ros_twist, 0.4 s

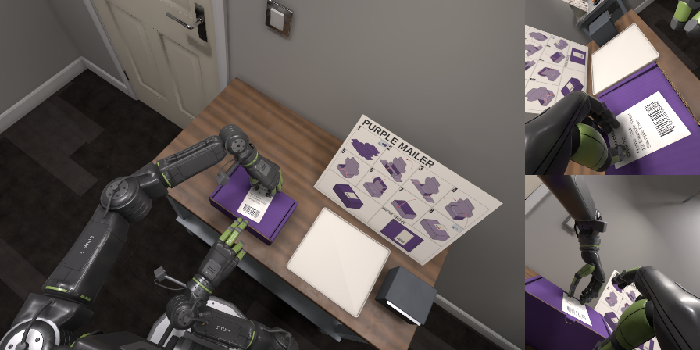R 395 -8 982, 78 -22 -58, 56 -14 82, 96, tips 15 -12 123, 24 106 124, 7 106 126, -10 40 66, -21 40 59. L 570 -27 939, 0 0 -100, 7 100 0, 25, tips 15 -27 125, 21 -67 126, 4 -67 126, -13 -68 122, -28 -69 110. Base. Camera 219 -92 1810, 41 9 -91, 35 -93 7

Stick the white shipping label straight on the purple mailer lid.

right_twist: {linear: {x: -0.001, y: 0.002, z: 0.000}, angular: {x: 0.00, y: 0.00, z: 0.00}}
right_gripper: {position: 0.096}
right_thumb: {thumb_x: 0.000, thumb_y: 0.000, thumb_z: 0.000}
right_index: {index_x: 0.000, index_y: 0.000, index_z: 0.000}
right_middle: {middle_x: 0.000, middle_y: 0.000, middle_z: 0.000}
right_ring: {ring_x: 0.000, ring_y: 0.000, ring_z: 0.000}
right_little: {little_x: 0.000, little_y: 0.000, little_z: 0.000}
left_twist: {linear: {x: -0.060, y: 0.014, z: -0.006}, angular: {x: 0.00, y: 0.00, z: 0.00}}
left_gripper: {position: 0.025}
left_thumb: {thumb_x: 0.000, thumb_y: 0.000, thumb_z: 0.000}
left_index: {index_x: 0.000, index_y: 0.000, index_z: 0.000}
left_middle: {middle_x: 0.000, middle_y: 0.000, middle_z: 0.000}
left_ring: {ring_x: 0.000, ring_y: 0.000, ring_z: 0.000}
left_little: {little_x: 0.000, little_y: 0.000, little_z: 0.000}
cmd_vel: {linear: {x: 0.000, y: 0.000}, angular: {z: 0.000}}
